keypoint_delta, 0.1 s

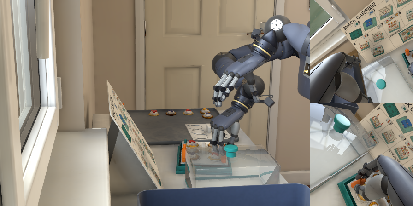R 217 558 1518, -5 100 -2, -86 -5 -50, 9, tips 15 35 124, 23 58 125, 6 59 125, -10 43 57, -22 41 52. L 225 359 1381, 0 100 0, 97 0 22, 96, tips 15 12 123, 21 -106 124, 4 -106 125, -13 -107 122, -28 -104 102. Base. Camera 1411, 0 26 97, 100 0 0

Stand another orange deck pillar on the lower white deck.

R500500500492499496507500504t500503499i499497499m500498499r500500500l501500500 L500500500 B500500500
